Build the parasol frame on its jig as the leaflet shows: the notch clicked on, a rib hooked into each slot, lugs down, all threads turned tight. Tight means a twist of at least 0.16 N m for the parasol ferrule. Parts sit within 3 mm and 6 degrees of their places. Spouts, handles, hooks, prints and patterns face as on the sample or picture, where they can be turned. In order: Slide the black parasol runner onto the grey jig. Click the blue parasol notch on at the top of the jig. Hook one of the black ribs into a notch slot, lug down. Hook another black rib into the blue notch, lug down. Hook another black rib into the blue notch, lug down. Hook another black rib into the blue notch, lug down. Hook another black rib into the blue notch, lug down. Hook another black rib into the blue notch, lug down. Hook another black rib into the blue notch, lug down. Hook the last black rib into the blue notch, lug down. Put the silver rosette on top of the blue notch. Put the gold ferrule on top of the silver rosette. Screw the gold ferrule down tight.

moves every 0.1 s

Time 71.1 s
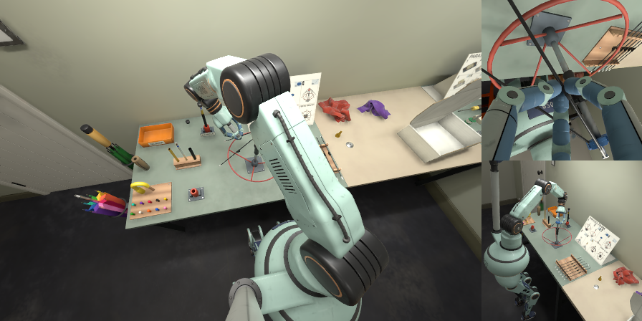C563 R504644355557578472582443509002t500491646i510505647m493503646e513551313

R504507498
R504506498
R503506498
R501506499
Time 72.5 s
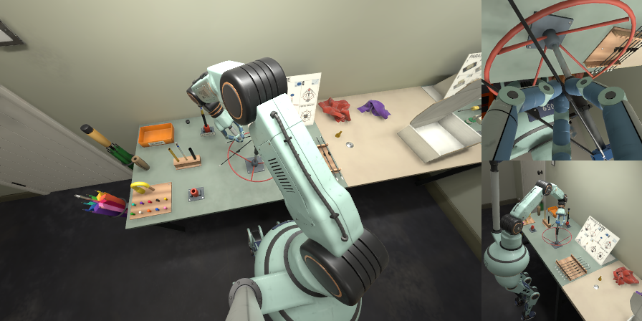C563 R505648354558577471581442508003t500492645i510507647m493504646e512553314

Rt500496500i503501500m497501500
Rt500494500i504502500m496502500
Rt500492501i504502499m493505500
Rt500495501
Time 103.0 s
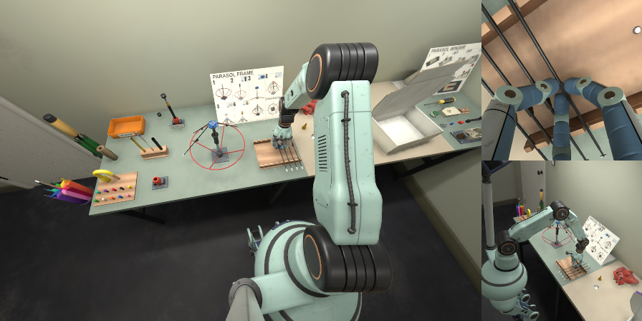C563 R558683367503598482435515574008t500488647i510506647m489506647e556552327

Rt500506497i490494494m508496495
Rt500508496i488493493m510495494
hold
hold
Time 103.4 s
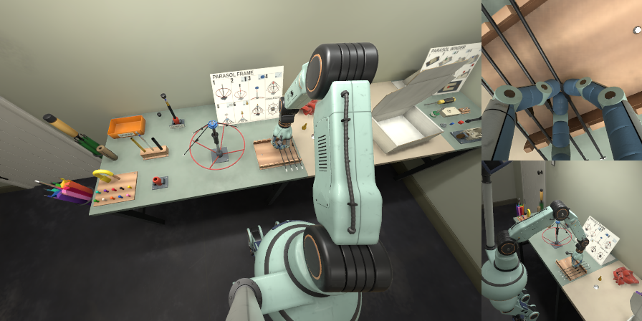C563 R558683367503598482435516574004t500490645i509506646m491503645e556552327

R500494500m508499496
R500486500i489492493m507499497
R499475501500499501500m507500497
R498465501500498502500
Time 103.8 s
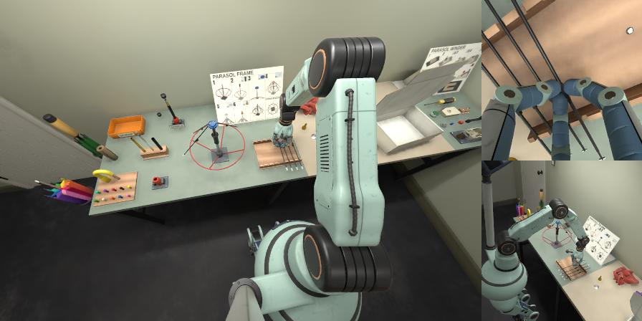C563 R558677367503598483434515574004t500490645i509506646m492503645e556548325

R493453500499493504500
R486447497498486508500
R478454496498479513500
R473466495499474517500t500505498i490491493m508501497
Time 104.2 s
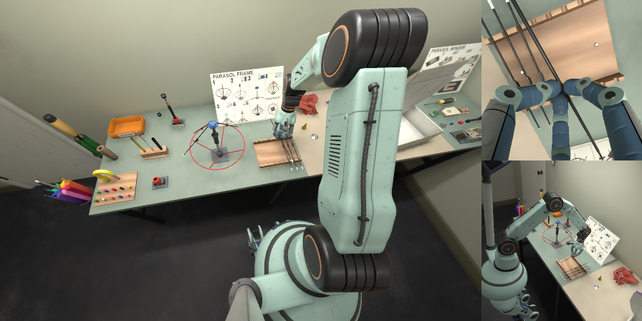C562 R552656366495598481420507559004t500490645i509506646m492503645e555535316

R470475497501472518500
R469480498502472519500
R469482498504472520500
R470481498506473520500
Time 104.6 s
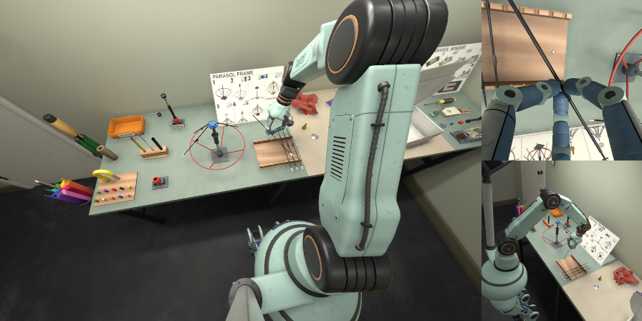C563 R538646365476595479404481520004t500490645i509505646m492503645e554531312

R471480499508474520500m507502498
R471480500509474520500
R471479500511474520500
R471479501512476519500
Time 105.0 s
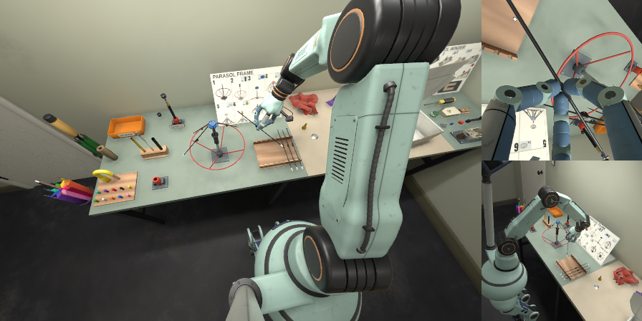C563 R524637364458588478414453477004t500490645i509505646m492504645e554529310

R468483501514476519500t500506497i489494493m508496495
R464491500515477520500
R464507499512483516500
R466520497509489511500i489493494m508498496
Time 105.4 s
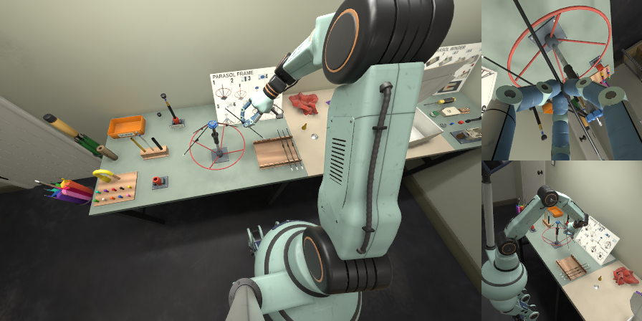C563 R509633364442579479442442443003t500490645i509506646m492502644e551530311

R474523496506494506500
R485520496
R494511498
R498504499500500500500m508500496
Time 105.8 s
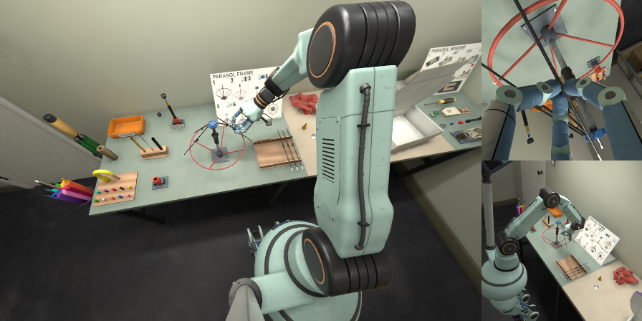C563 R501641363439577480448443437003t500490645i509506646m492502644e548534314

hold
hold
R499504500502499498500
R498508500503498497500i490492493
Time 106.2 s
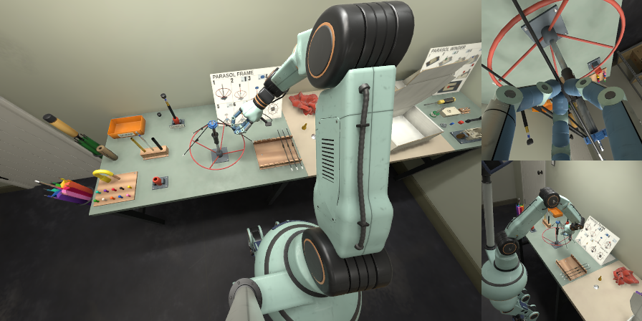C563 R500642363441578480448444436003t500490645i509506646m492503644e547534314

R497509499502499498500
R496508499501500499500
R496507500
R497506500
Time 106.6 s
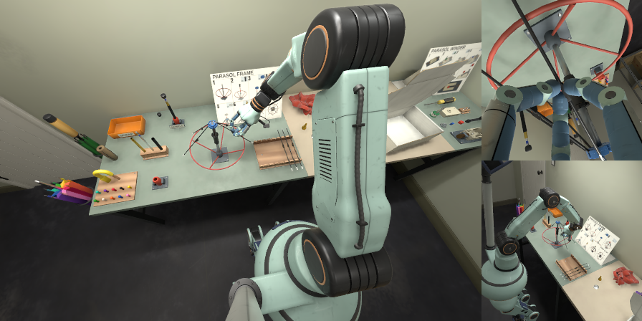C563 R499646363442579481448446434003t500490645i509505646m492503644e546535315

R499505500
R500505500m508501497
R500504500
hold
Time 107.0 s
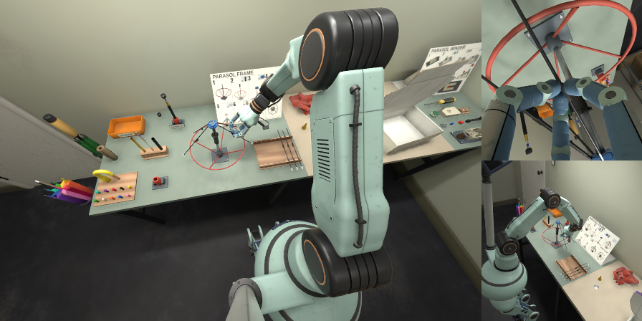C563 R499648363442579481448446434003t500490645i509505646m492503644e545536315

hold
R500501499
R501502499499501501500t500504498i492494496m506500498
Rt500501499i497498498m502500499
Rt500499500i501500500m499500500
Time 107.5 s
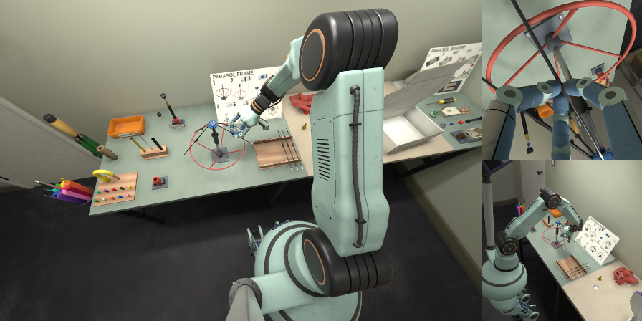C563 R499648362441579481448445435004t500490645i509506646m492503645e546536316

Rt500496500i503501500m497501500
Ri503501500m497502500
hold
Ri502501500
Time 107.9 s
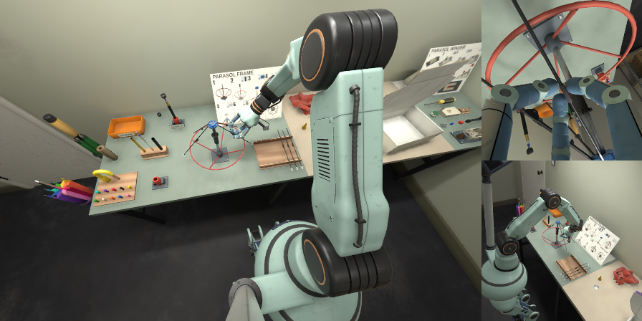C563 R499648362441579481448445435010t500487645i512507646m489504644e546536316

Rt500498501i502501500m498502501
Rt500497501m497503501
Rm497503501
Rt500498501m498502501
Rm499501501
hold
R500499500
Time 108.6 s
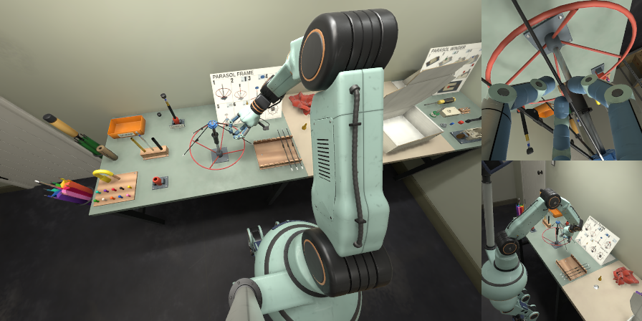C563 R499648362441579481447445435017t500483647i514508646m485508646e546536316

R504494501
R510487503
R516479505499501499500
R521474506496504497500
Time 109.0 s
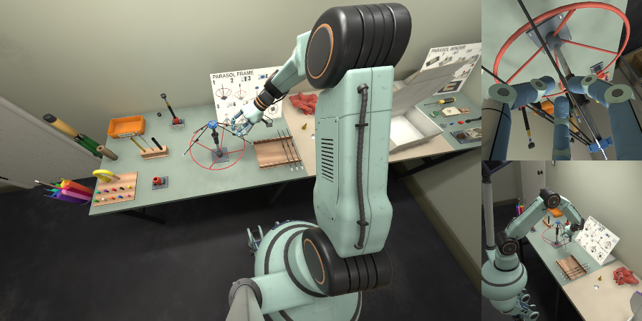C563 R503643364442579481447445436017t500483647i514508646m485508646e548533314

R531482506491512490500
R540495506486520484500
R541507506484525481500
R539516505485527480500
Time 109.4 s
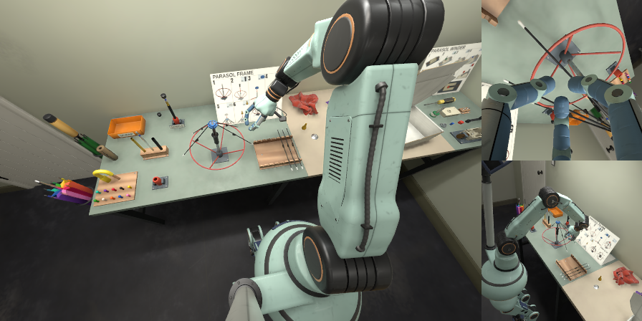C563 R519640366453586480422449464017t500483647i514508646m485508646e552531312

R537520504487527479500
R538520504488528479500
R539520505490529479500
R539519506492530479500
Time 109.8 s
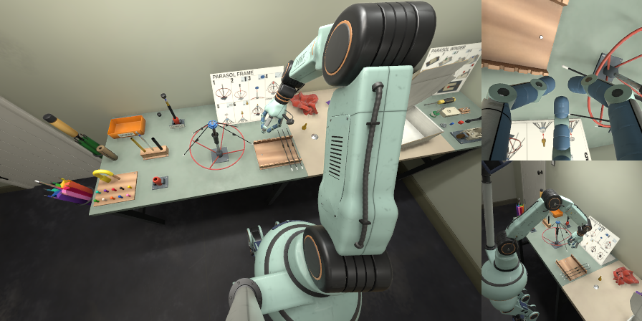C563 R537649368473594480404474510017t500483647i514508646m485508646e555534315

R538517506495530480500
R538517506496530480500
R539521505498531480500
R538527505500530481500
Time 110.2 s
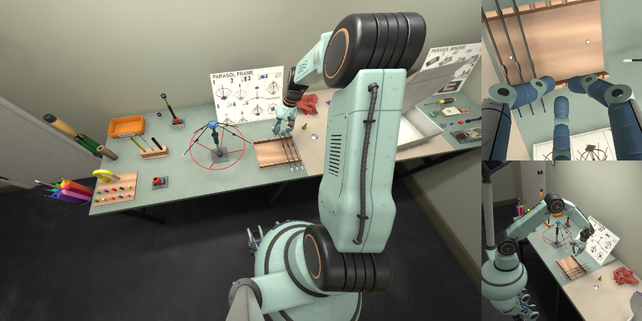C563 R555657371492598481416504554017t500483647i514508646m485508646e558538318

R530535502501523485500
R521540498501516490500
R510535496501508495500
R504525495501503498500
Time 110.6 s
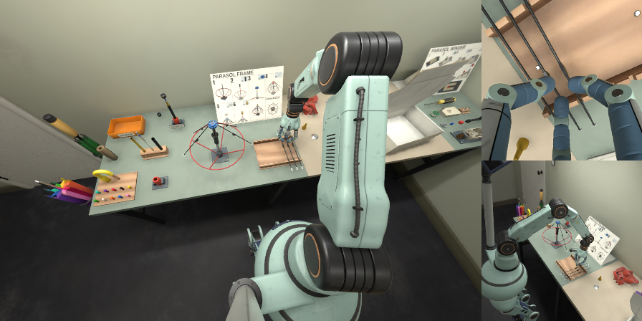C563 R565673371503598483434515574017t500483647i514508646m485508646e560547324

R501513497
hold
hold
hold
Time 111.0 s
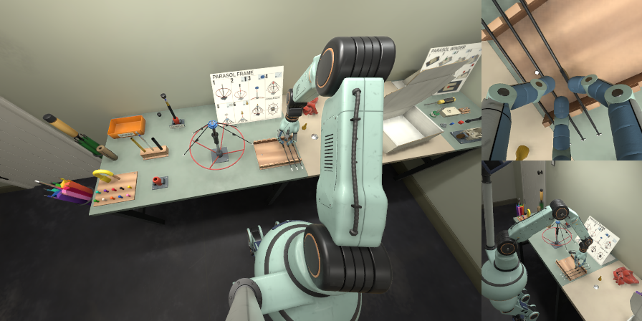C563 R565676370503599483435515574017t500483647i514508646m485508646e560548325

R499507497
R499514495
R499516496499500500500
R500515497
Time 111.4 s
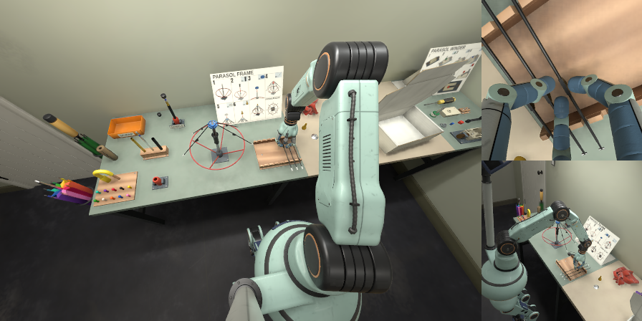C563 R565682369503598483435515574017t500483647i514508646m485508646e559551327

R500510498
hold
R500500500
hold
Rt500505500i496498500m504498500
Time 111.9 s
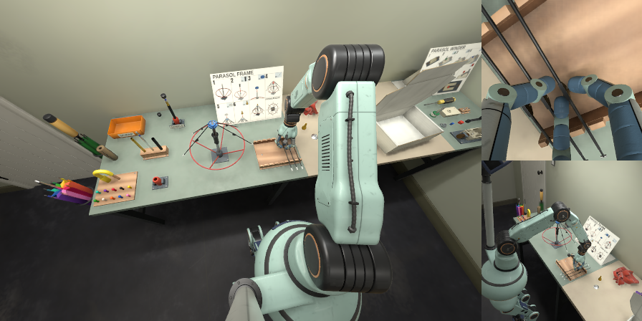C563 R565683369503598483435515574017t500483647i514508646m485508646e560553328

hold
Rt500505500i496498500m504498500
Rt500505500i496497500m504498500
Rt500505500i498499500m504498500
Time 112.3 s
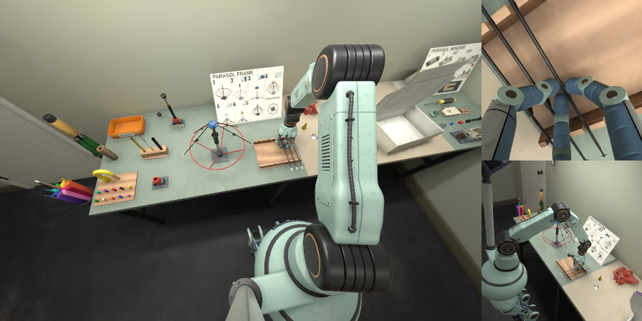C563 R565683369503598483435515574008t500489647i511507647m489506647e560553328

Rt500500499i501500500m505498500
Rt500499499m505497499
Rm506497499
Rt500505498i494497497m504498497
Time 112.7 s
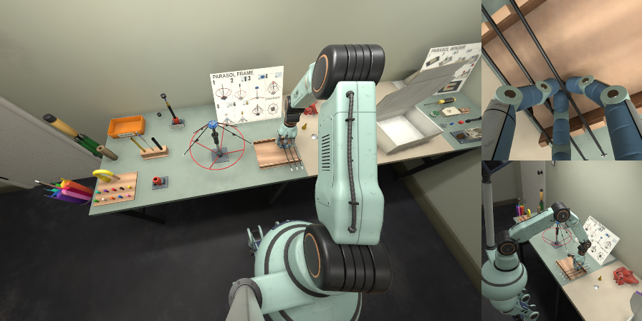C563 R565683369503598483435515574006t500488646i512507647m493503647e560553327

Rt500507498i491495496m506497496
Rt500505499i493496497m504498497
Rt500505499i492496497m505498497
Rt500505498i492496496m507497496
